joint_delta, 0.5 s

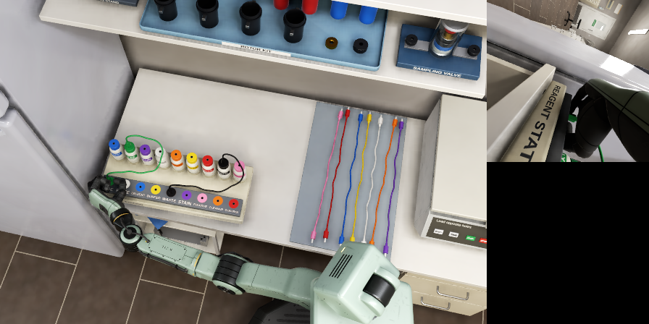R joints -71 43 44 -83 -36 10, 511 726 819, 97 -3 -24, 5 99 11, 11, tips 21 34 128, 24 76 130, 8 53 80, -13 51 71. Torso joints 497. Base. Camera -177 210 2530, 41 4 -91, 6 -100 -2

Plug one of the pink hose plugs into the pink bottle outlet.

R498499507507498491499t501501500i500501500m500499509r500498509 B500500500
